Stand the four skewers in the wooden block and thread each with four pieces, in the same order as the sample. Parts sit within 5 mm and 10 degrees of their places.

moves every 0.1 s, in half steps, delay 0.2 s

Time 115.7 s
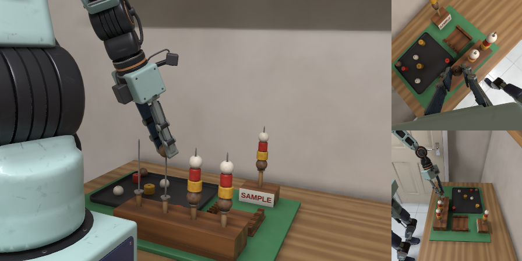C512 R488558448534591523557499418029e437429379

R499566499
R499552499
R501530499
R501512499500500500515
R500504500
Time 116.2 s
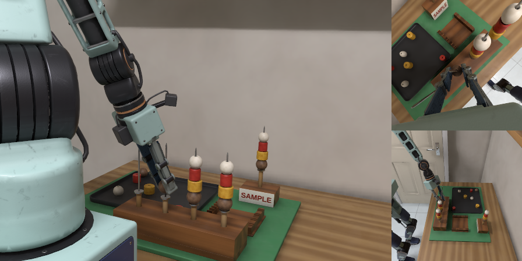C512 R488574448534591523557499418029e435437393

hold
R500500500
hold
hold
hold
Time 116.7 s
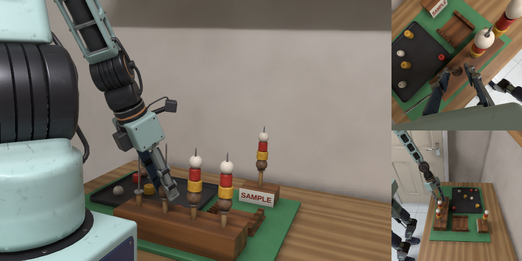C512 R488574448534591523557499418044e435437393

R500474500499498501500
R500444500
R500410500494492506500
R501386501489486511500
R504382504487484513500
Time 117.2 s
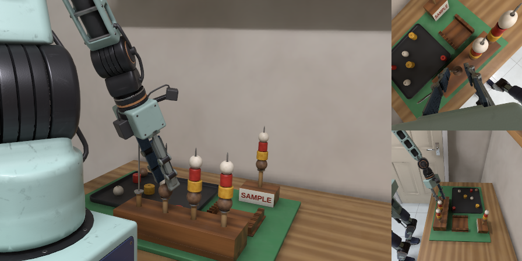C512 R488559448530593522562499421044e439431383

R501396516487482513500
R491434548487482513500
R481476580486482511500
R472518606484480513500
R468546616484480515500
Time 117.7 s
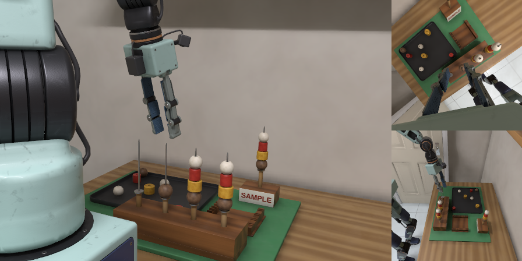C512 R486541458516597515573498431044e449427377

R469562614489482514500
R470572613491486511500
R471578607496492507500
R472586600e492592589
R474594590
